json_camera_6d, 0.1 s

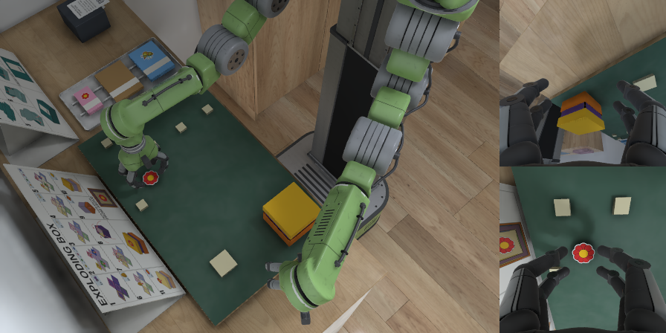R -269 15 1307, 3 46 89, 77 -58 27, 43, tips 18 -30 147, 18 30 147, -18 30 146, -18 -30 147. L 108 240 1122, 2 13 99, -100 4 1, 102, tips 18 59 147, 18 -59 147, -18 -59 146, -18 59 147. Base. Camera 2085, -3 -46 -89
{"right": {"position": [-0.269, 0.015, 1.307], "rotation": [-0.636, -0.676, 0.373, 0.771, -0.576, 0.271], "gripper": 0.043, "thumb": [0.018, -0.030, 0.147], "index": [0.018, 0.030, 0.147], "middle": [-0.018, 0.030, 0.146], "ring": [-0.018, -0.030, 0.147]}, "left": {"position": [0.108, 0.240, 1.122], "rotation": [0.036, 0.991, -0.128, -0.999, 0.038, 0.012], "gripper": 0.102, "thumb": [0.018, 0.059, 0.147], "index": [0.018, -0.059, 0.147], "middle": [-0.018, -0.059, 0.146], "ring": [-0.018, 0.059, 0.147]}, "base": [0.000, 0.000, 0.000]}

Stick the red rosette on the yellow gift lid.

{"right": {"position": [-0.269, 0.016, 1.310], "rotation": [-0.636, -0.676, 0.372, 0.771, -0.576, 0.271], "gripper": 0.044, "thumb": [0.018, -0.029, 0.146], "index": [0.018, 0.030, 0.146], "middle": [-0.018, 0.030, 0.146], "ring": [-0.018, -0.030, 0.146]}, "left": {"position": [0.108, 0.240, 1.122], "rotation": [0.036, 0.991, -0.128, -0.999, 0.038, 0.012], "gripper": 0.102, "thumb": [0.018, 0.059, 0.147], "index": [0.018, -0.059, 0.147], "middle": [-0.018, -0.059, 0.146], "ring": [-0.018, 0.058, 0.147]}, "base": [0.000, 0.000, 0.000]}
